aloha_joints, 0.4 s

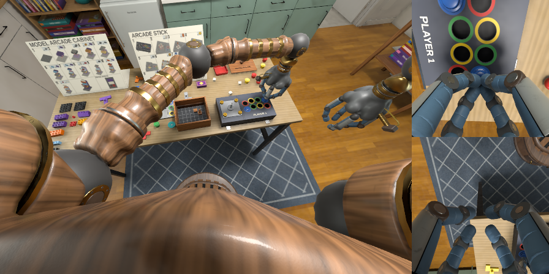R joints 96 89 -89 127 90 -92 -26, 447 -524 999, 0 0 -100, 55 84 0, 30, tips 0 -25 178, 25 0 179, 0 25 179, -24 0 178. L joints -15 81 -89 56 82 -86 -45, 665 -299 892, 0 0 -100, 45 89 0, 6, tips 0 13 178, 11 0 178, 0 -12 177, -11 0 178. Torso joints 297. Base. Camera 84 -8 1521, 41 5 -91, 11 -99 -1
[-0.258, 1.415, -1.549, 0.981, 1.435, -1.495, -0.793, 0.03, 0.000, 0.013, 0.178, 0.011, 0.000, 0.178, 0.000, -0.012, 0.177, -0.011, 0.000, 0.178, 1.673, 1.559, -1.545, 2.216, 1.569, -1.602, -0.449, 0.16, 0.000, -0.025, 0.178, 0.025, 0.000, 0.179, 0.000, 0.025, 0.179, -0.024, 0.000, 0.178, 0.297, 0.000, 0.000, 0.000]

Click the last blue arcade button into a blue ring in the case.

[-0.264, 1.398, -1.551, 0.966, 1.423, -1.482, -0.801, 0.02, 0.000, 0.013, 0.178, 0.013, 0.000, 0.178, 0.000, -0.012, 0.178, -0.012, 0.000, 0.178, 1.673, 1.559, -1.545, 2.216, 1.569, -1.602, -0.449, 0.16, 0.000, -0.025, 0.178, 0.025, 0.000, 0.178, 0.000, 0.025, 0.179, -0.024, 0.000, 0.178, 0.297, 0.000, 0.000, 0.000]
